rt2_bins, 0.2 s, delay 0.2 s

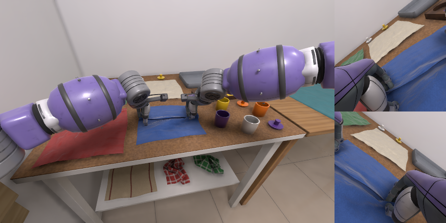R 635 -206 13, 0 0 -100, 100 -7 0, 4, tips 17 45 118, 21 60 123, 4 67 124, -13 67 122. L 656 -18 14, 1 0 -100, -100 7 0, 30, tips 16 -26 123, 21 -70 124, 4 -72 124, -12 -76 121. Base. Head -12 35. Camera 212 -17 365, 80 -16 -58, -20 -98 0

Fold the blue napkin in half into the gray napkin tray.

0 129 128 129 128 127 128 220 128 128 128 128 128 128 128 127 128 128 127 128 128 127 130 128 127 128 116 128 128 128 128 127 128 128 126 128 128 128 128 128 128 128 128 128
